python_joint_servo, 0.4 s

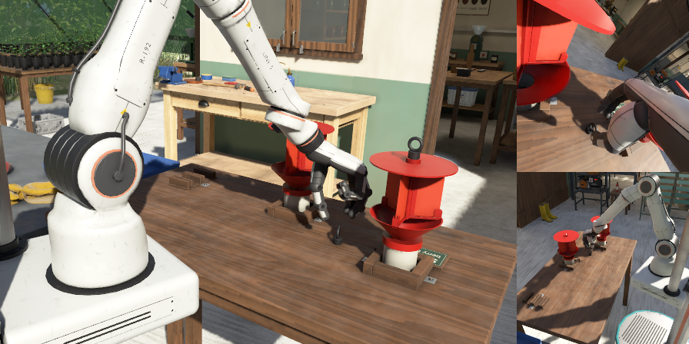R joints -7 20 120 -86 23 93, 651 16 944, 4 -7 -100, 94 -34 6, 46, tips 22 33 176, 33 100 178, 9 100 178, -14 57 94, -30 56 84. Torso joints 577. Base. Camera -193 -709 1392, 60 74 -31, 78 -62 4
arm.servo_j([-0.129, 0.348, 2.095, -1.493, 0.399, 1.631])
arm.gripper.move(0.046)
arm.move_thumb(0.022, 0.033, 0.176)
arm.move_index(0.033, 0.100, 0.178)
arm.move_middle(0.009, 0.100, 0.178)
arm.move_ring(-0.014, 0.057, 0.094)
arm.move_little(-0.030, 0.056, 0.084)
torso.move(0.577)
base.move(0.000, 0.000, 0.000)

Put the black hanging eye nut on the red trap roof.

arm.servo_j([-0.140, 0.459, 2.111, -1.849, 0.404, 2.015])
arm.move_little(-0.030, 0.056, 0.085)
